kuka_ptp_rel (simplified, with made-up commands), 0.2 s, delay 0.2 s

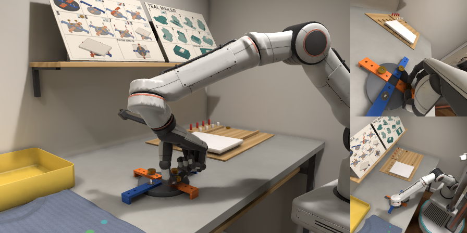R joints -66 37 76 -62 120 105, 366 461 27, 0 0 -100, 22 -97 0, 8, tips 21 45 155, 28 85 156, 9 63 98, -14 59 88, -30 58 80. Torso joints 368. Base. Camera -263 913 358, 81 -56 -18, -57 -82 0

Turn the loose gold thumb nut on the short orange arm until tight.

GRIP(14.4)
SET_thumb({thumb_x -0.4, thumb_y -11.1, thumb_z 1.9})
SET_index({index_x -1.4, index_y 10.4, index_z 1.9})
